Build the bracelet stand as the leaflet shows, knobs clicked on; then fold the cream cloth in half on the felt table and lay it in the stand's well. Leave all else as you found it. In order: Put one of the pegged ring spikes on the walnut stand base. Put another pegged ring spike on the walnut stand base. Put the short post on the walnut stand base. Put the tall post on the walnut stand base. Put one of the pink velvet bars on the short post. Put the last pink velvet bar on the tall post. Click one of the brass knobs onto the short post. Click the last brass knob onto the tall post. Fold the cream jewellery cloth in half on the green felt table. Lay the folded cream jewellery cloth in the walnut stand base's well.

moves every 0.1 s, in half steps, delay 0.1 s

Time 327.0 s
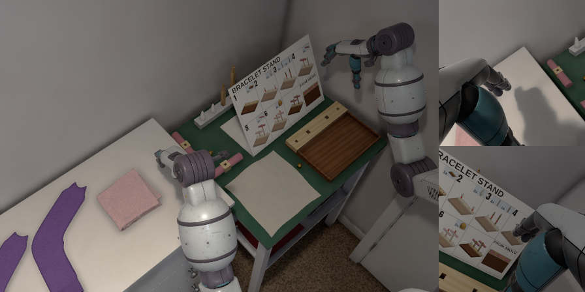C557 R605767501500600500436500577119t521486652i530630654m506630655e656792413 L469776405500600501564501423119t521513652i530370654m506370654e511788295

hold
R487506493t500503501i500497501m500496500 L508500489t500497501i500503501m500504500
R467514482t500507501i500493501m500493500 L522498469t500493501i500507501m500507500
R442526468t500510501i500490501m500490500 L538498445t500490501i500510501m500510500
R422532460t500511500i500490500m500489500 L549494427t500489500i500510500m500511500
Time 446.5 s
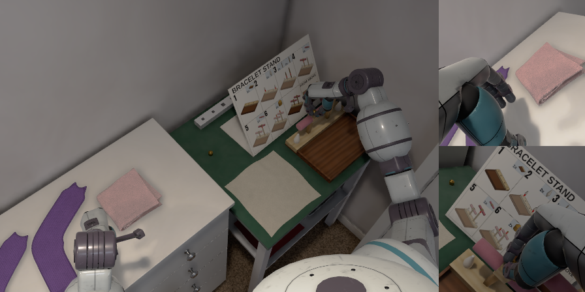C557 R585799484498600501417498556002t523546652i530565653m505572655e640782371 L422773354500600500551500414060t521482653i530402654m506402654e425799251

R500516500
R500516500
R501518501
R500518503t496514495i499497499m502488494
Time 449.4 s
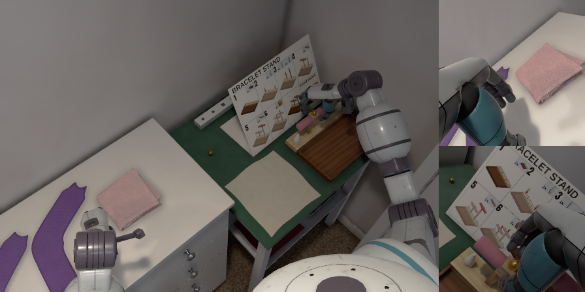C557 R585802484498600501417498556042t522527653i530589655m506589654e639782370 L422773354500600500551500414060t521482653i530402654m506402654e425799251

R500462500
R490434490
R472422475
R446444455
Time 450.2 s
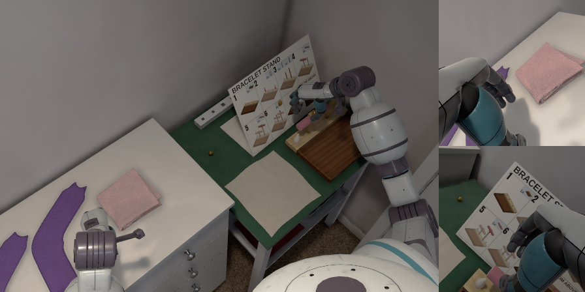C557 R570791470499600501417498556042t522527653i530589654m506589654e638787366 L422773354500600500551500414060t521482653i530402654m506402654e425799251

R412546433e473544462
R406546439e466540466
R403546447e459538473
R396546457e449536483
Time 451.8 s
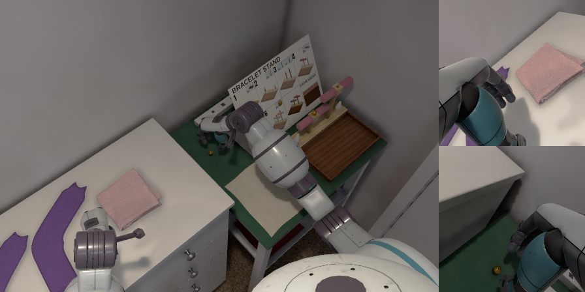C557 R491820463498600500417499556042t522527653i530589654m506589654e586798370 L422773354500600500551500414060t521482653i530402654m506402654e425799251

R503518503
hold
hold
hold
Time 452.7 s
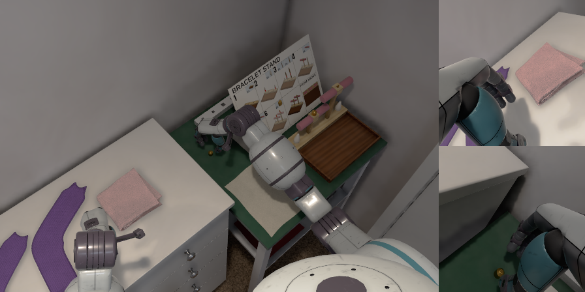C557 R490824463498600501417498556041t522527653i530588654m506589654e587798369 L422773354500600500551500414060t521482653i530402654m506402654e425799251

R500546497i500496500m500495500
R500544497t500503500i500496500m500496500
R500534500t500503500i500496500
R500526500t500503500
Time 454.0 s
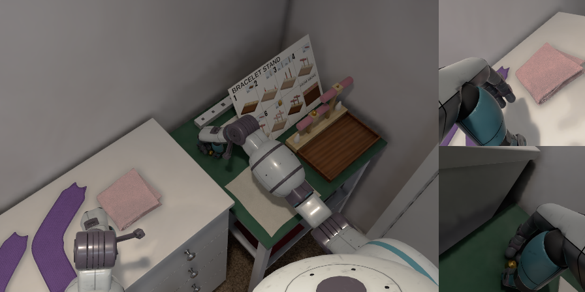C557 R490835463497600501417497556017t522539653i530576655m506576655e587801366 L422773354500600500551500414060t521482653i530402654m506402654e425799251

Ri500494500m500495500
Rt500505500i500494500m500494500
Rt499500500i500498500m500494500
Rt500504499i500496499m500498499
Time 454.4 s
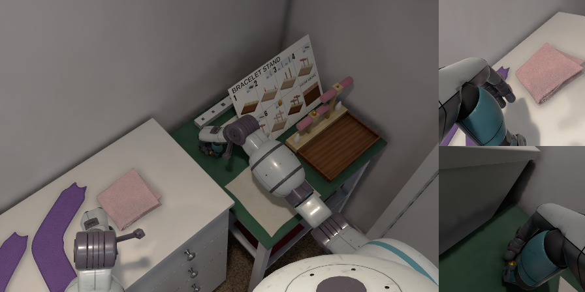C557 R490835463497600502417497556009t522542654i530571656m506571655e587801366 L422773354500600500551500414060t521482653i530402654m506402654e425799251

Rt501512496i500492497m500498498
Rt501516495i499491496m500497497
hold
Ri499491497m501494498
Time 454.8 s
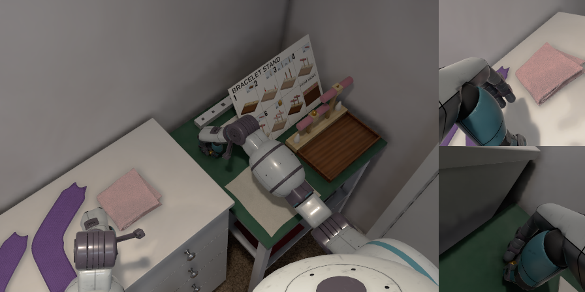C557 R490835463497600501417497556006t521544653i530569654m505571654e587801366 L422773354500600500551500414060t521482653i530402654m506402654e425799251

Rt502514496
hold
hold
Rt502515495m500494497
hold
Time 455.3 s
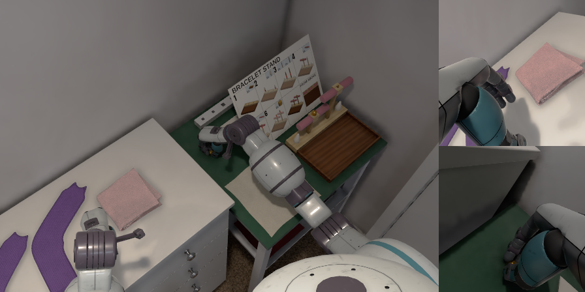C557 R490835463497600501417497556005t521544653i530569655m506571655e587801366 L422773354500600500551500414060t521482653i530402654m506402654e425799251

R500496500i500490496
R501474499
R507446493
R522426474500502500500t502517495m501493497
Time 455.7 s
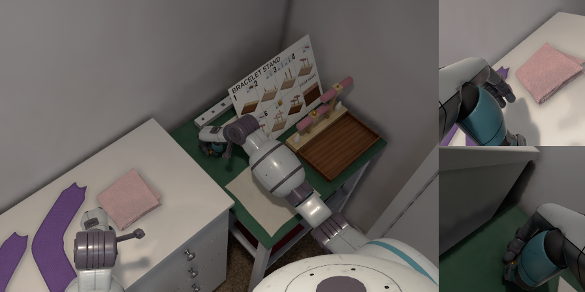C557 R490834463497600501417497556005t521544653i531568654m505571655e588801366 L422773354500600500551500414060t521482653i530402654m506402654e425799251

R542422452499504499500t502518494i499490496
R560432433499506499500
R572438430500506500500m501492496
R587448448e569512470
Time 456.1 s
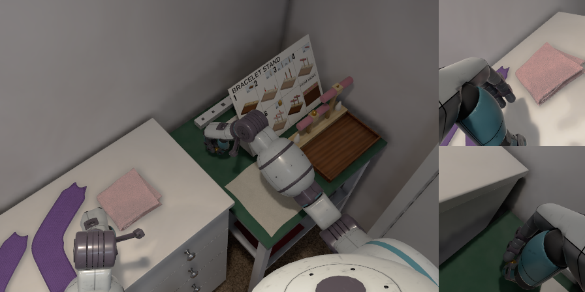C557 R500817453497600502419497558004t521545653i531568654m505571655e599803362 L422773354500600500551500414060t521482653i530402654m506402654e425799251

R597444475499504499500
R603446503497506497500
R603448523497508500500
R604450540497508500500
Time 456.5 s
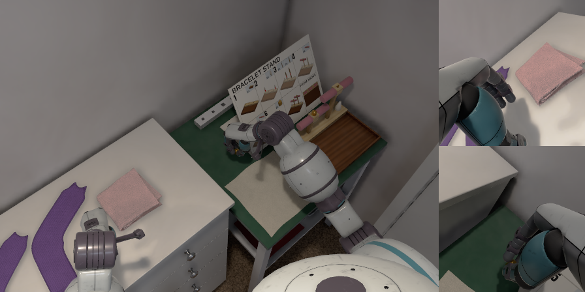C557 R516808448498600503421496561004t521545653i531568654m505571655e610803360 L422773354500600501551500414060t521482653i530402654m506402654e425799251

R602452547499508499500
R599452553499506499500e543468525
R597456556499506499500e537468525
R595456557499506499500e536466527
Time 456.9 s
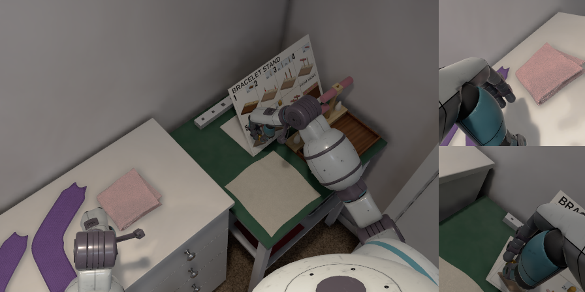C557 R539797459497600502424497565004t521545653i531568654m505571655e622795365 L422773354500600500551500414060t521482653i530402654m506402654e425799251

R595454560500506500500
R595454560500506500500
R595456557501506499500
R595456557500506497500
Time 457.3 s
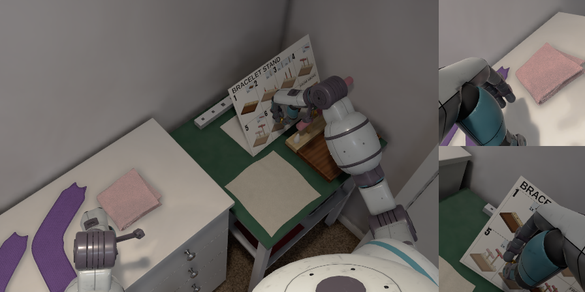C557 R558787471497600502427497568004t521545653i531568654m505571655e630788370 L422773354500600500551500414060t521482653i530402654m506402654e425799251

R594454559501506499500t503518494e527458529
R595454560500508500500e524458530
R594456559500506500500e523456528
R595456557501506499500e526452531
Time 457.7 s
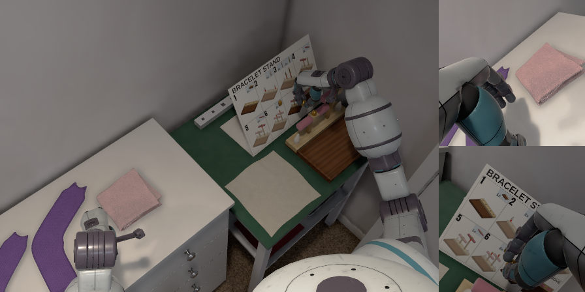C557 R577779483498600502430497571004t522545653i531568654m505571655e635779377 L422773354500600500551500414060t521482653i530402654m506402654e425799251

R594454559501506499500
R595460557501508499500
R592466557501508499500
R577502547
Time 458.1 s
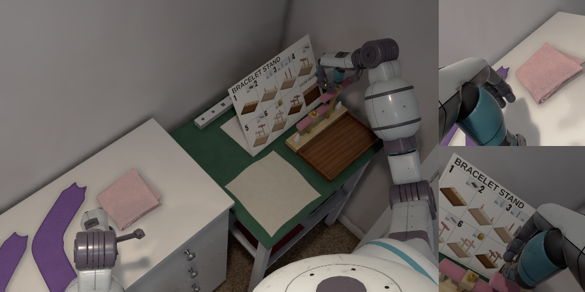C557 R594771494498600502432497574004t522545653i531568654m505571655e639771381 L422773354500600500551500414060t521482653i530402654m506402654e425799251

R555536535
R530552518
R511542508501502499500
R501526501
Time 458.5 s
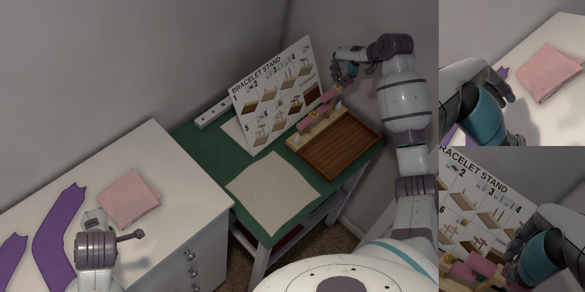C557 R606776502498600502434497575004t522545653i531568654m505571655e641768383 L422773354500600500551500414060t521482653i530402654m506402654e425799251

hold
hold
hold
hold
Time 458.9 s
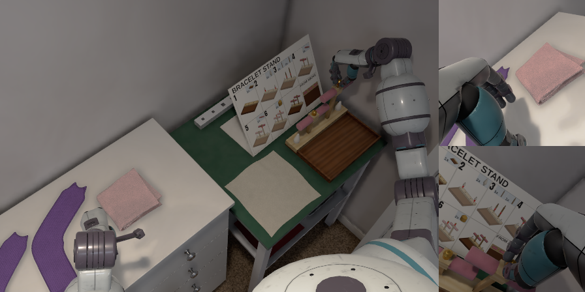C557 R606778502499600503435497576004t522545653i531568654m505571655e641768382 L422773354500600500551500414060t521482653i530402654m506402654e425799251

R500502500
R500506500500498503500
R500512500
R500514500
R500512500
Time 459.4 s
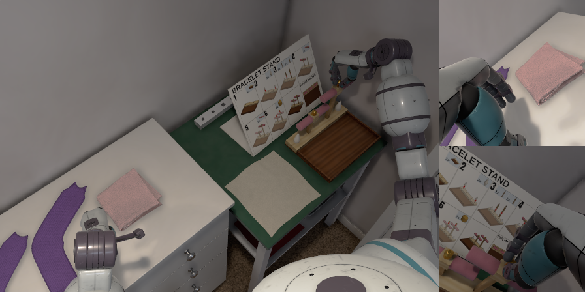C557 R606780502498600502434497575004t522545653i531568654m505571655e641769381 L422773354500600500551500414060t521482653i530402654m506402654e425799251

R500512500
R500510500
hold
hold
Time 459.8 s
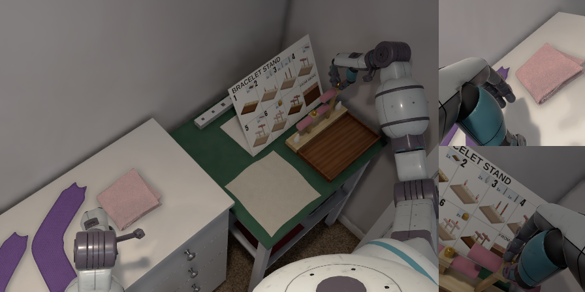C557 R606782502498600503434496575004t522545653i531568654m505571654e640770381 L422773354500600500551500414060t521482653i530402654m506402654e425799251

R500504500
R500508500
R500514500
R500516500
R499518501
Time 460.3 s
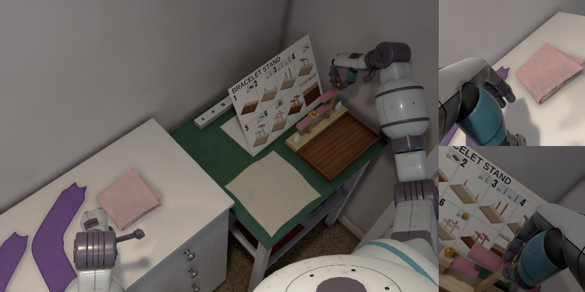C557 R606782502497600503434496575004t522545653i531567654m505570654e641770381 L422773354500600500551500414060t521482653i530402654m506402654e425799251

hold
R500520503
R501520501497500500500
hold
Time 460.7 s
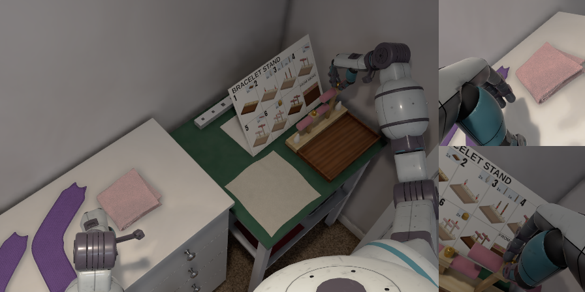C557 R606782502497600503434496575004t522545653i531567654m505570654e640770381 L422773354500600500551500414060t521482653i530402654m506402654e425799251

hold
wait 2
R500508503t502509497i499495498m501496498
R500514503t500499500i500499500m500499500
R500520503i500501500m500501500
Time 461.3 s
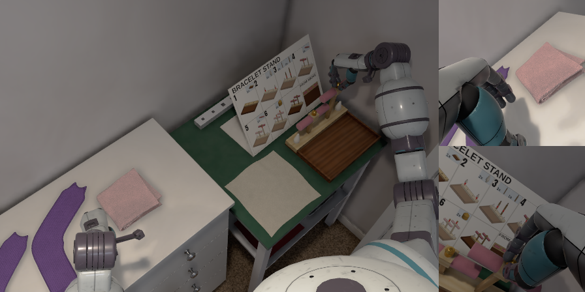C557 R606782502498600503434496575005t522544653i531568654m506571654e640770381 L422773354500600500551500414060t521482653i530402654m506402654e425799251

R500518500
Rt500501500i500502500m500502500
Rt500500499i500502500
Rt500496499i500507500m500506500
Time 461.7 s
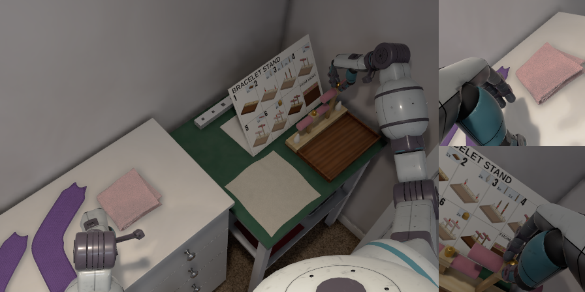C557 R606783502497600503434496575008t522542653i531568654m505572654e640770381 L422773354500600500551500414060t521482653i530402654m506402654e425799251

Rt499492500i500513501m500510501
Rt499488500i499519501m500515501
R500512500t499489501i499522501m501518501
Rt500491500i498522500m501517500
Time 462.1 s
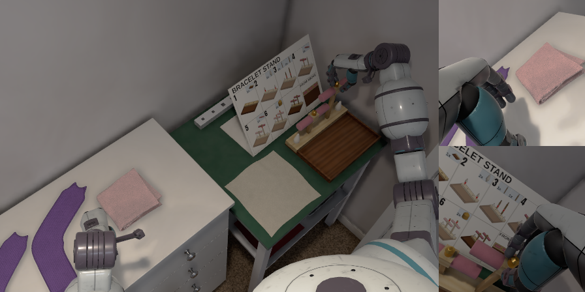C557 R606783502497600503434496575029t521533653i530581654m505583654e640771380 L422773354500600500551500414060t521482653i530402654m506402654e425799251

Rt500495500i499514500m501514500
Ri500499500m500504501
Ri501492501m500495501
Rm499492501
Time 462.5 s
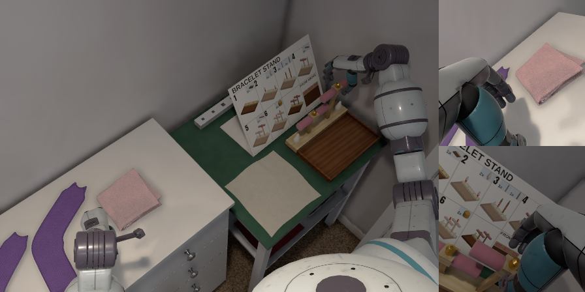C557 R606785502497600502434497575050t521526653i529596654m506597654e640771380 L422773355500600500551500414060t521482653i530402654m506402654e425799251

hold
hold
Ri500499500
R500488500
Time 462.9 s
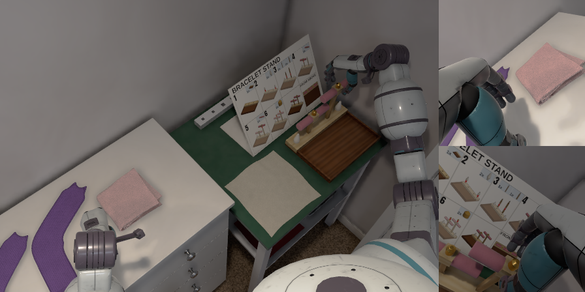C557 R606784502497600502434497575044t521526653i530590655m505590655e640771380 L422773354500600500551500414060t521482653i530402654m506402654e425799251

R500460500
R490434490
R470422476
R446446458500496500500
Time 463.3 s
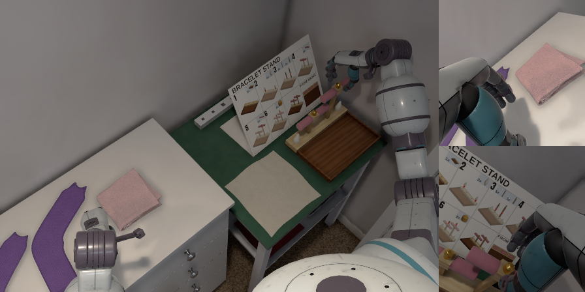C557 R605776501497600502434497575044t521526653i530590655m505590655e641768382 L422773354500600500551500414060t521482653i530402654m506402654e425799251

R426488444499494499500
R413532434497492500500
R409548433497492500500
R410550434497492500500e479554465
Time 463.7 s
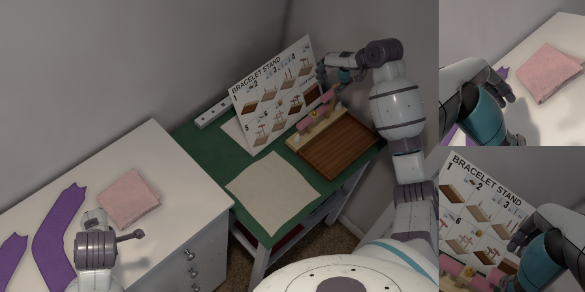C557 R590774489498600502431497573044t521526653i530590655m505590655e640775377 L422773354500600500551500414060t521482653i530402654m506402654e425799251

R410548434497492500500e474552466
R412550433497492500500e476548465
R412548433499492499500e476544465
R410548434500492500500
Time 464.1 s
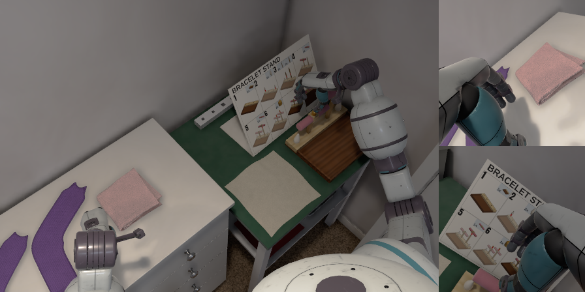C557 R572784475499600501428498569044t521526653i530590655m505590655e635785370 L422773354500600500551500414060t521482653i530402654m506402654e425799251

R412550436497492500500
R409548439497492500500
R406548441497492500500
R402548446500492500500e459536479
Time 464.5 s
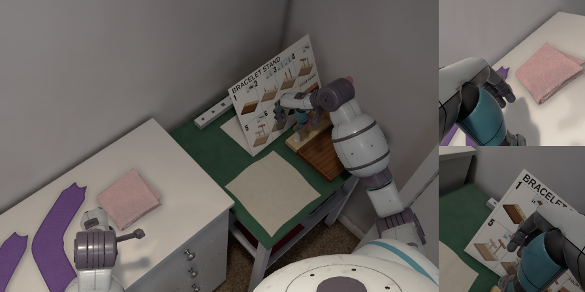C557 R557792464499600501424499565044t521526653i530590655m505590655e631791365 L422773354500600500551500414060t521482653i530402654m506402654e425799251

R402546451500492500500e452534483
R398546456499492499500e448530488
R396544463499492499500e443526492
R394546466499494501500
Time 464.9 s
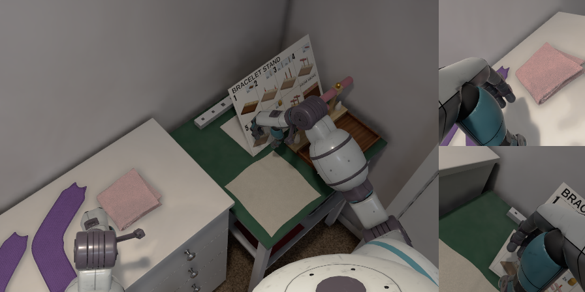C557 R537802453500600500421500561044t521526653i530590655m505590655e622797362 L422773354500600500551500414060t521482653i530402654m506402654e425799251

R392546470499494501500
R389542475500494500500
R390540481500492500500
R394538485500494500500
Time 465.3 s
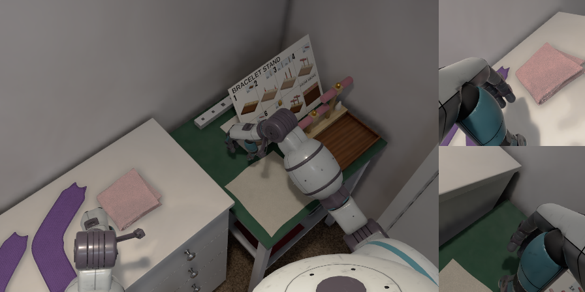C557 R513812446501600499418501557044t521526653i530590655m505590655e606802361 L422773354500600500551500414060t521482653i530402654m506402654e425799251

R404536489500494500500
R422528494
R443520495500496500500
R466512497
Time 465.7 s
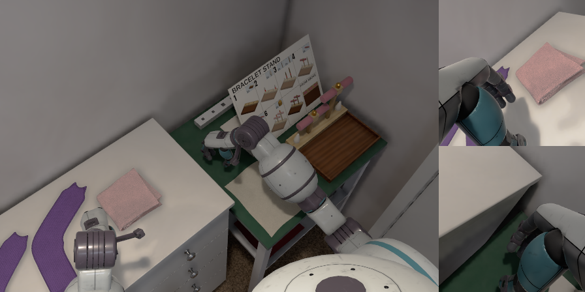C557 R494818444501600499416502554044t521526653i530590655m505590655e594803362 L422773354500600500551500414060t521482653i530402654m506402654e425799251

R486506500
R497502500
hold
hold
